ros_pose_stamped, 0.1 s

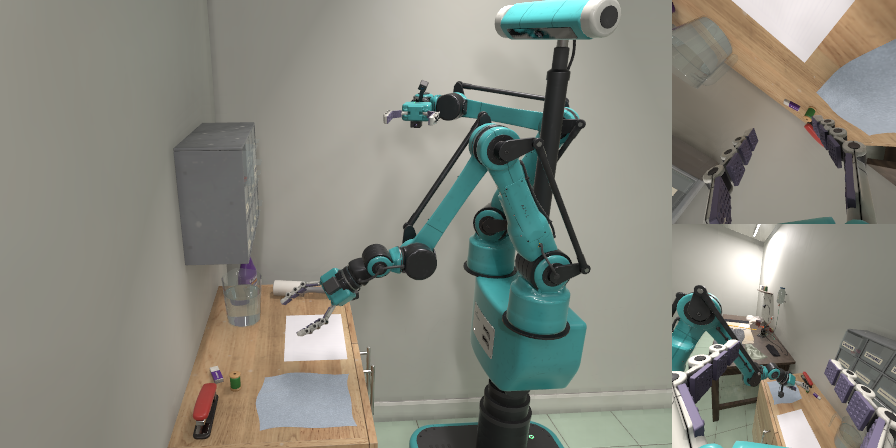R 343 -108 1401, 38 92 -7, 92 -39 -1, 116. L 674 191 955, 81 -4 -59, -43 65 -63, 81. Camera 652 1391 1620, -7 -94 -33, -100 7 0
right_pose: {position: {x: 0.3433, y: -0.1079, z: 1.4013}, orientation: {x: -0.612, y: -0.401, z: -0.564, w: 0.382}}
right_gripper: {position: 0.1160}
left_pose: {position: {x: 0.6739, y: 0.1912, z: 0.9548}, orientation: {x: -0.366, y: 0.813, z: -0.207, w: 0.402}}
left_gripper: {position: 0.0811}

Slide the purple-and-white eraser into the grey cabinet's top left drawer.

right_pose: {position: {x: 0.3435, y: -0.1078, z: 1.4013}, orientation: {x: -0.611, y: -0.402, z: -0.564, w: 0.383}}
left_pose: {position: {x: 0.7119, y: 0.2048, z: 0.9087}, orientation: {x: -0.259, y: 0.889, z: -0.112, w: 0.361}}
